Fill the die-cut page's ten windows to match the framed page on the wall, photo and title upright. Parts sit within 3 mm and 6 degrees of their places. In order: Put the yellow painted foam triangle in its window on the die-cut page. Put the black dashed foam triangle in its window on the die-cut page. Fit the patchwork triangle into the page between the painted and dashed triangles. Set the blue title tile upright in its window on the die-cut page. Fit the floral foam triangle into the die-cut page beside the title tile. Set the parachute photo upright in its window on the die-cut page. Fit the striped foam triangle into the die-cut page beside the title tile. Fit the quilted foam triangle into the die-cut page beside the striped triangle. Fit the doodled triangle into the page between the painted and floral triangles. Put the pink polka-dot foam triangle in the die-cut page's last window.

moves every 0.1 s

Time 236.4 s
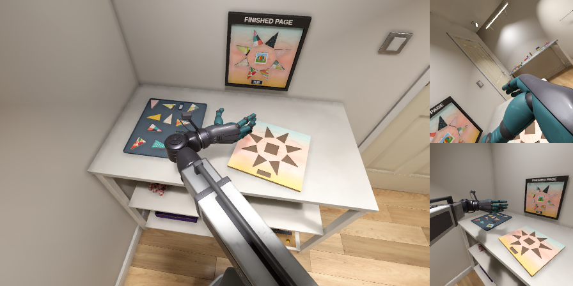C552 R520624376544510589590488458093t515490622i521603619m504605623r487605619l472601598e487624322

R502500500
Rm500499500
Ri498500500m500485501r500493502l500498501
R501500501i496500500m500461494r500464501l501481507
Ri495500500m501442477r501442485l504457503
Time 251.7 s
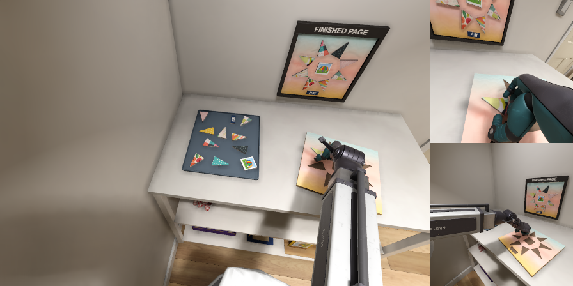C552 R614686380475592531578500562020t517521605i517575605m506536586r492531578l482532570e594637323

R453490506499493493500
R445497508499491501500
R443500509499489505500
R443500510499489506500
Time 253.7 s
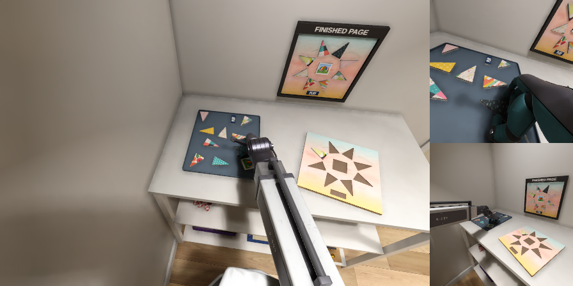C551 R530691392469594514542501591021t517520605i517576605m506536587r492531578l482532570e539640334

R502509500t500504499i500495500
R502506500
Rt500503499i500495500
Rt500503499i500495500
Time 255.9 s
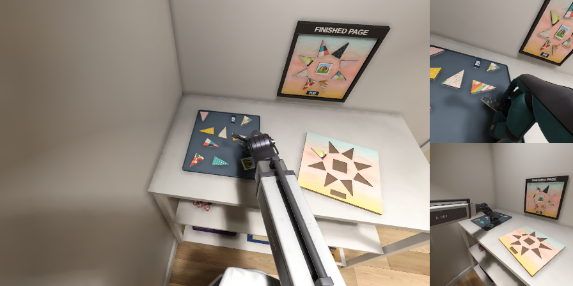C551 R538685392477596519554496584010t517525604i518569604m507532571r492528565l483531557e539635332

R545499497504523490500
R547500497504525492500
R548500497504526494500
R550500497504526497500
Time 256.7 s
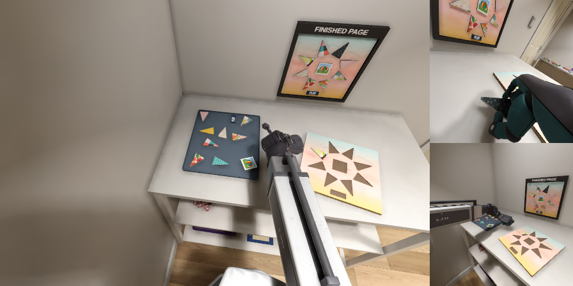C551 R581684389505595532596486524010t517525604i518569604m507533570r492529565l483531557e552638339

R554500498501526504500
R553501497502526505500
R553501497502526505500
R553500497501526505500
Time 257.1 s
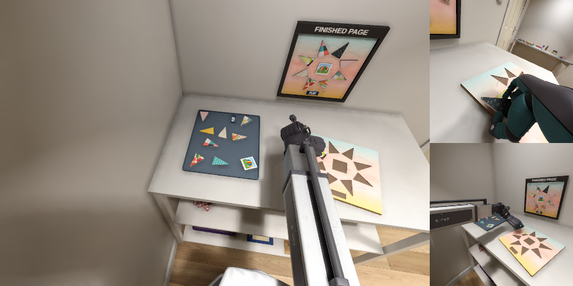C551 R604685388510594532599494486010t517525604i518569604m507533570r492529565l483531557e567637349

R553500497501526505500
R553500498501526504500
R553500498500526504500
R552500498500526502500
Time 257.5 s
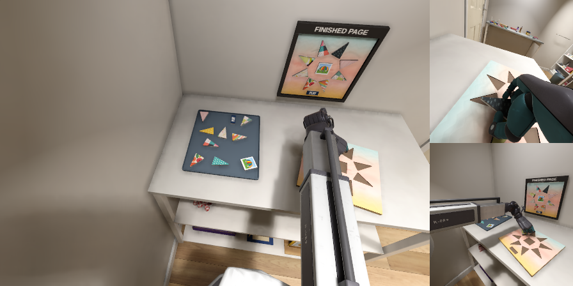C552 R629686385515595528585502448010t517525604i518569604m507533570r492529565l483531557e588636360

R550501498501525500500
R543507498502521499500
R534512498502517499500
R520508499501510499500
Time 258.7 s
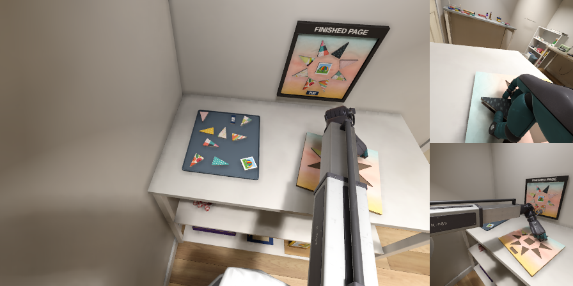C552 R649690384525594523562503421010t517525604i518569604m507533570r492529565l483531557e607640370

hold
hold
R501502498
R501504497501500500500
R501505498
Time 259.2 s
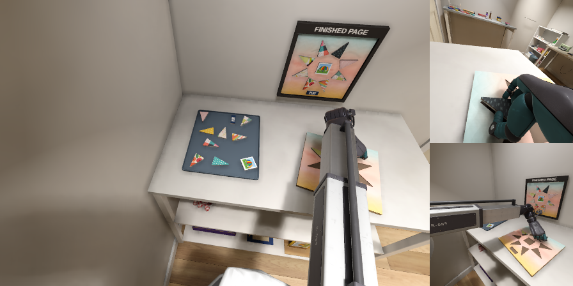C552 R649691383525594524562504421010t517525604i518569604m507533570r492529565l483531557e607641369

R501504499t500504499i500496500
R501502500t500501500i500499500
Rt500499500i500500499r500500501
Ri500500499r500500501
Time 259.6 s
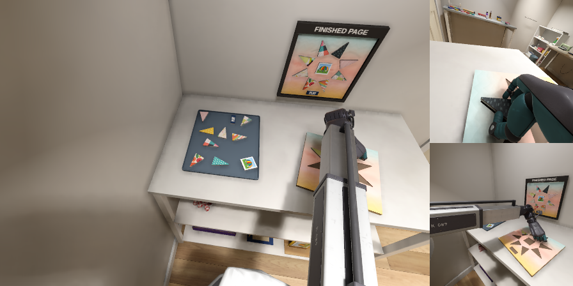C552 R649692383525594524562504421012t517525604i517570605m507533570r492529565l483531557e607642369

Ri500501499r500500499
Rt500499500i500501500r500500499
Rt499497500i500503500
hold
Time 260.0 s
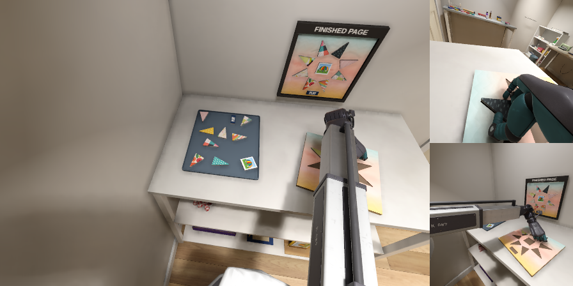C552 R649692383525594524562504421015t517523604i517572604m507533570r492529565l483531557e607642369

Rm500500504r500500502l500500502
Rm500501510r500500503l500499505
R501500501m500501511r499502509l499500509
R502500505m499502510l500500505
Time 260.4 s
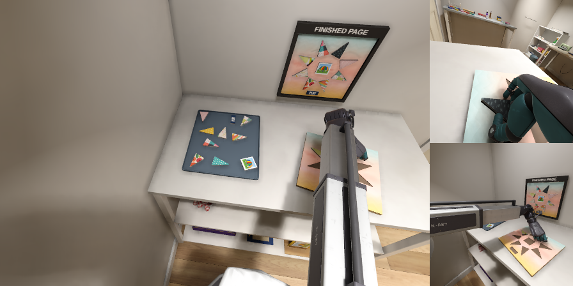C552 R649692383525594524562504421017t516522605i517574604m507533578r492529570l483531561e607642369

R503500508i499500501m499503508r500502506l500500506
R501500506r500501503l500500505
R498500503r500501503l500501506
R496500501m500501502l500502504
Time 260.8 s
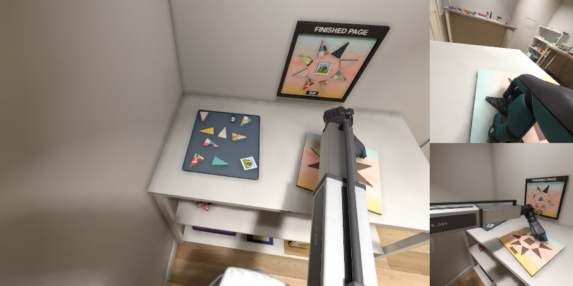C552 R649692386525594524562504421018t516522605i517574606m506536586r491531577l482531568e607642371

R497500500l500501502
R498500500l500501501
R500500500
R502498500
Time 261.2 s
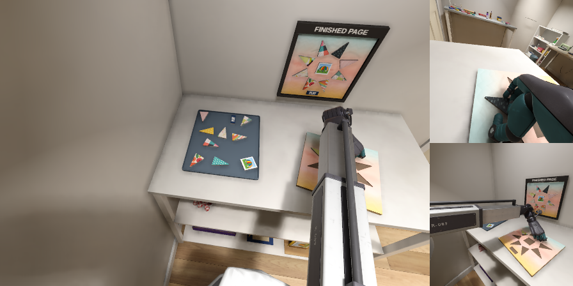C552 R648692386525594524562504421018t516522605i517574606m506536587r491532578l482532570e606642371

R502494499
R494489497
R487487495
R489492496
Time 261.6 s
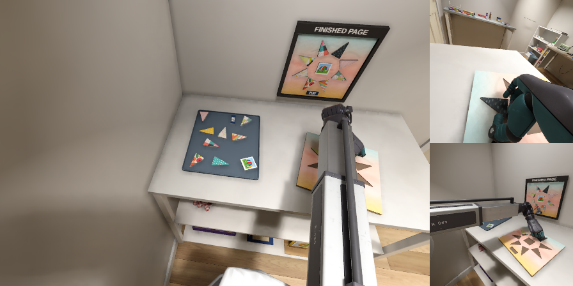C552 R645687385525594524562504421018t516522605i517574606m506536587r491532578l482532570e603638370

R496497499
hold
hold
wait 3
R501499500
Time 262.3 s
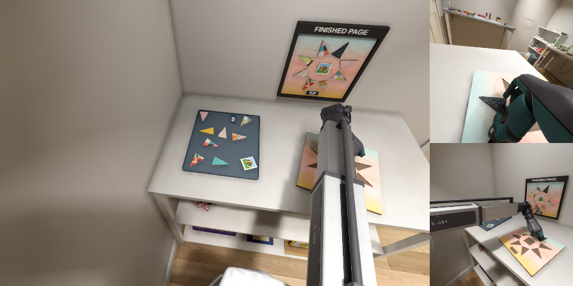C552 R644687385525594524562504421018t516522605i517574606m506536587r491532578l482532570e602637370

hold
hold
hold
R482494501498493499500t500497501i500503499
R462488503496484498500
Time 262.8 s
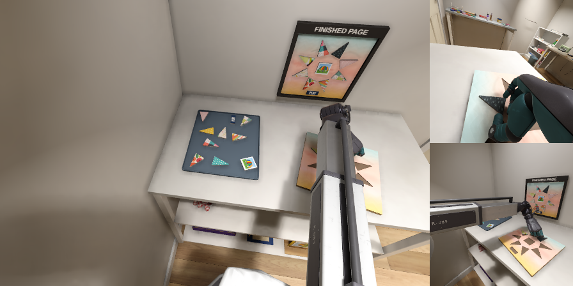C552 R641685385524594524565502424019t516521605i517575605m506536587r491532578l482532570e599637369

R450491504496479498500
R445497504497476499500i500501500
R443500504498475500500
R442500504499474500500
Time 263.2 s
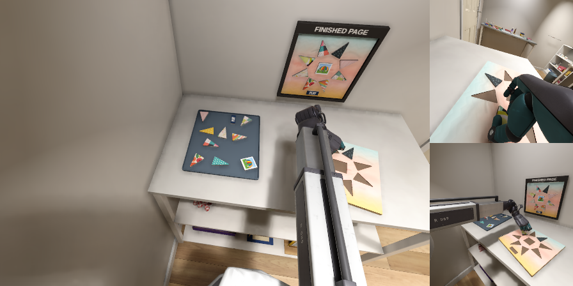C551 R615682388518595527588497452023t516519606i517577605m506536587r491532578l482532570e575634361

R442500505500474500500
R443500505500474499500
R443500505500475498500
R442500505499475497500
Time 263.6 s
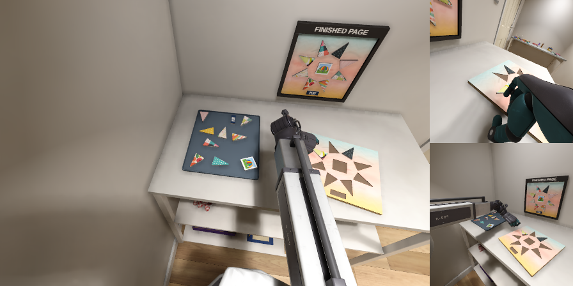C551 R592682390510595531599495485023t516519606i517577605m506536587r491532578l482532570e555634350

R441500505499474496500
R441500505499474496500
R441500505500474496500
R442500506500474496500
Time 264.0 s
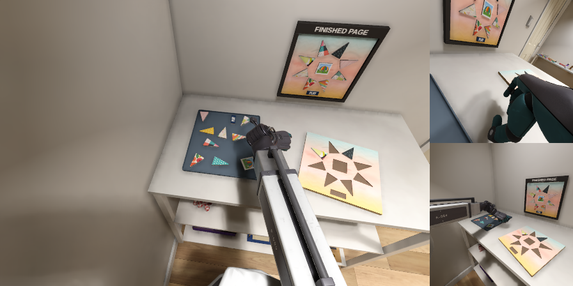C551 R562681392504595532595487529023t516519606i517577605m506536587r491532578l482532570e537635341

R442500506500475497500
R443501506500475496500
R445501506497476493500
R448500505493478491500
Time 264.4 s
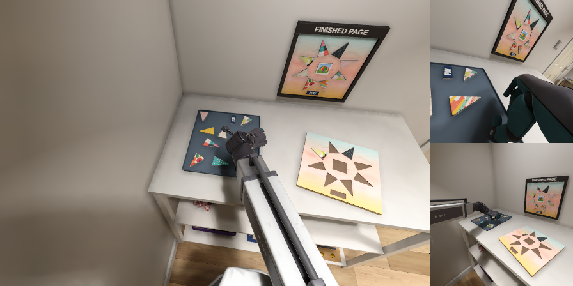C551 R536682395501595531576480562023t516519606i517577605m506536587r491532578l482532570e523637336

R451499506490480489500
R454500506488481488500
R457500505486482487500
R459499505485484487500
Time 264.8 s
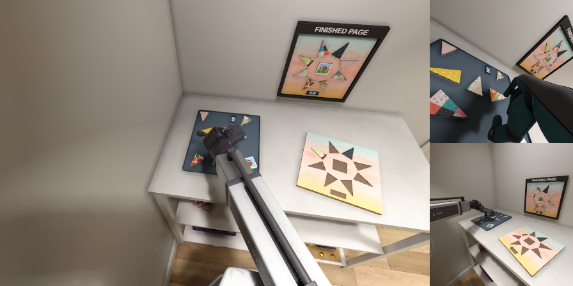C551 R515681396513598515551480584023t516519606i517577605m506536587r491532578l482532570e507635340

R461499505484485488500
R463501505483485489500
R469509504485488491500
R477516503488491493500
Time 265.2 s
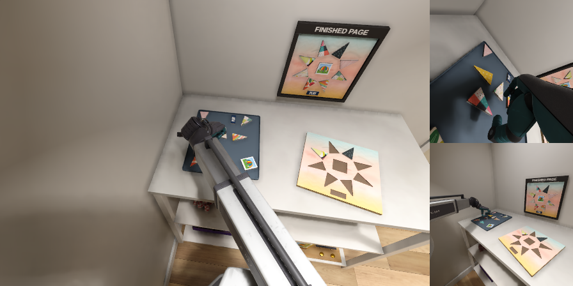C551 R500683397529596496529495596023t516519606i517577605m506536587r491532578l482532570e491633349

R488512502493495496500
hold
hold
hold
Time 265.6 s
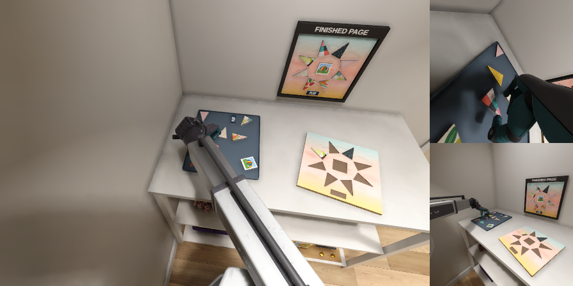C551 R496686397533594492525500597023t516519606i517577605m506536587r491532578l482532570e487635351

R501500500
hold
R499503503
R497509507
R496513507
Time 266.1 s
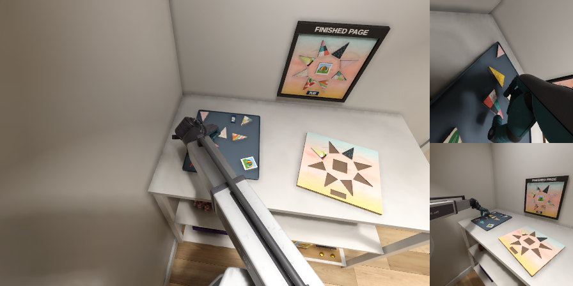C551 R495688398533594492525500597023t516519606i517577605m506536587r491532578l482532570e487637352

R498513504
R501510501t501503498i500497500
R502507500t501504498i500495500
R501505500t500504498
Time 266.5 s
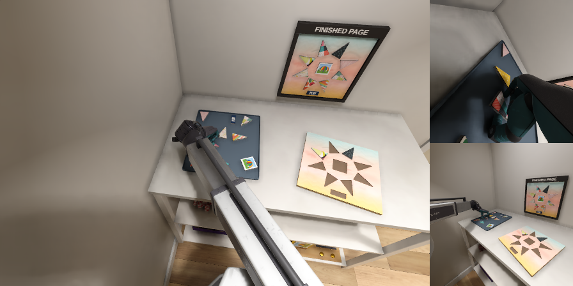C551 R495693399533594492525500597019t517522605i517575605m506536587r491532578l482532570e486641353

Rt500505499i500495500
R501502500t500505500
Rt501504500
Rt500501500i500496500
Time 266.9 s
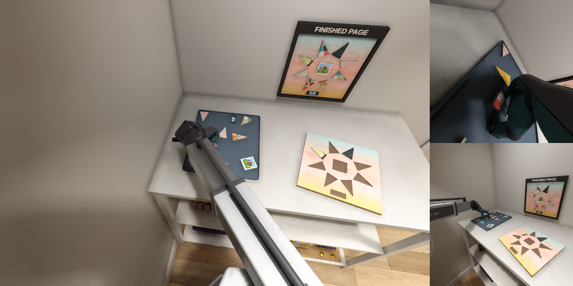C551 R495693400533594492525499597013t517527604i517573605m506536587r491532578l482532570e486641353

R501501499t500499500i500498500m500500499
Rt500501499i501496499m500499496r500499496l501500498
R501500500t501503499i501495499m500498496l502499496
R501498500t501505499i501494499m500498496r500499496
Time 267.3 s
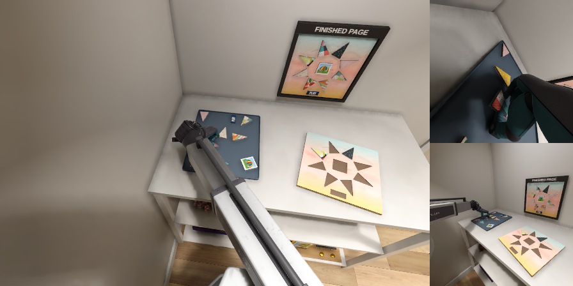C551 R495692399533594492525500597012t517526604i517571605m506535583r492531575l483531567e486641353

R501495500m500498496r500499496l502499496
R501489500m500498496r500499496l501499496
R502481500t500505499i500496499m500499496r500499496l501499496
R502482500i500497499m501499496r500499496l501499496
